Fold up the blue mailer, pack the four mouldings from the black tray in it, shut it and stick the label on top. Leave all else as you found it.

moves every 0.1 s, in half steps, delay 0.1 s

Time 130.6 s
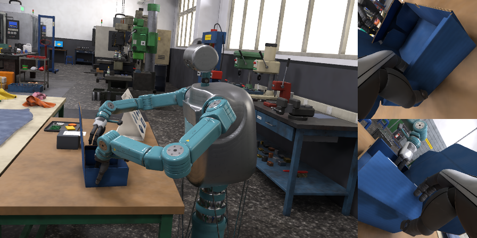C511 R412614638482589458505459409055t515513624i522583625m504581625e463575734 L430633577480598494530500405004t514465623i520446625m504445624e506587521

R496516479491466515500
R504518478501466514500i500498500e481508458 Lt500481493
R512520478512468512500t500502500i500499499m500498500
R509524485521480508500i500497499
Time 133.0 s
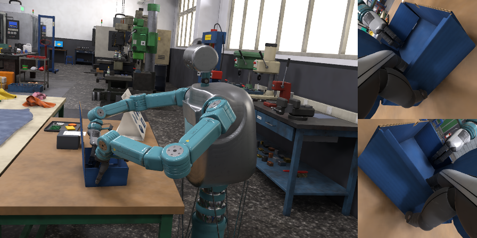C511 R410633636481598493532499405028t516530623i521574625m504573626e453573714 L430633578480598495530501405004t514464623i520445625m504445625e506587521

Rt500506499i499489498m500492498
Rt500506498i500489498
Rt501507498i500489498m501492498
Rt501508498i500488498m501492498
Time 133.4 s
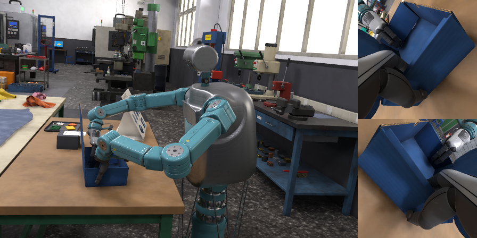C511 R410633636481598493532500405024t516532623i521572625m504571625e453573714 L430633578480598495530501405004t514464623i520445625m504445625e506587521

Rt501509498
Rt501510497i499487497m500492498
Rt501511497i499486497m500491498
Rt501512496i499486496m500491497
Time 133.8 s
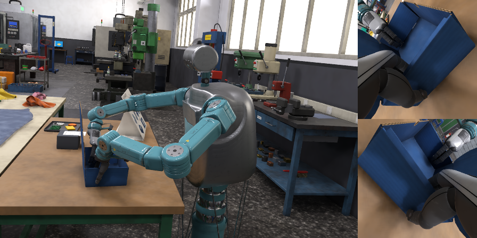C511 R410633636481598493532500405020t516534622i521569625m504569626e453573714 L430633578480598495530501405004t514464623i520445625m504445625e506587521

Rt502514496i500485496m500490497
Rt502515495i500485496
Rt502515495i500485496m500490497
Rt502516494i499485495
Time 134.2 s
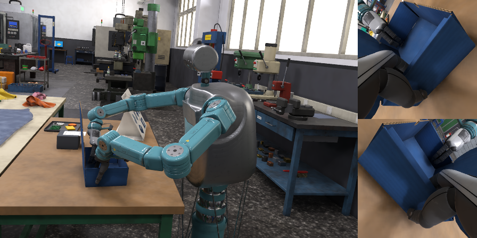C511 R410633636481598493532500405014t516537622i522566625m504566625e453573714 L430633578480598494530501405004t514464623i520445625m504445625e506587521

Rt502516494i499485495m500491497
Rt502511497i499489497m500493498
hold
Lt501485495i500512495m500505498
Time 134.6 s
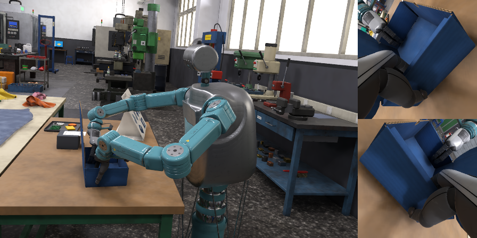C511 R410633636481598493532500405008t515539621i521563625m504563625e453573715 L430633577480598494530501405004t514464624i520446625m504445625e506587521

Rt503512496i499488496m501492497 Lt500494498i500504498m500502499
Lt500501500i500499500m500499500
Lt500501500
Lt500501500i499498500m500498500
Lt500502500i499498500m500497500
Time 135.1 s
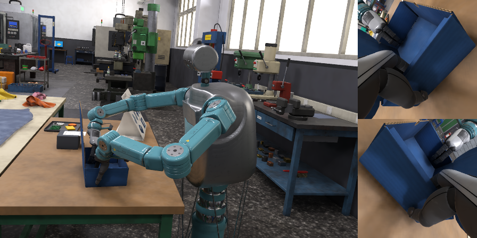C511 R410632636481598493532500405008t516539622i521562625m504562625e453573714 L430633577480598494530501405008t514466624i521444625m504444625e506587521

Lt500505500i500494500m500493500
Lt501506500i500490500m500493500
Lt501504500i501492500
Lt501501500i501496500m500497500
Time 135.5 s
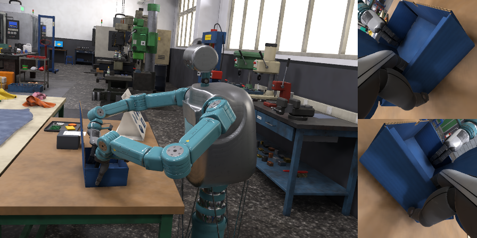C511 R410632636481598493532500405008t516539622i521562625m504562625e453573714 L430634577480598494530500405018t514471624i520438625m504438625e506587521

L500494500t501501500m500498500
L500460500500500498500m500498501
L498418498
L499396496501502496500
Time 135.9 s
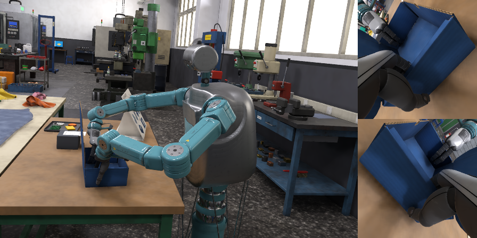C511 R410633636481598493532500405008t516539622i521562625m504562625e453573714 L430631577481598494530500405023t515472624i521434625m504434625e506586521

L502396498501502494500t500503501i500497500m500497500
L504418523503500492500t500508501i500491500m500492500
L508448554504500489500t500513500i500486500m500487499
L512476579506500487500t500512500i500488500m500488500
